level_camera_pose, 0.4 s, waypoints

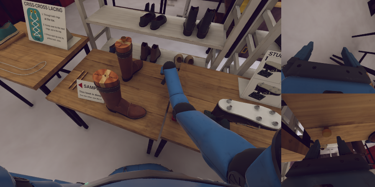R 202 715 699, 13 82 56, -97 0 23, 56. L -660 685 32, -57 82 10, -36 -35 87, 94. Base. Head -6 54. Camera 775, 0 81 58, 100 0 0
R550679425513582556403500523056 L335671258443582510464465587094 B500500500 E500500

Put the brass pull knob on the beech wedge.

R550689425513582556403500523056
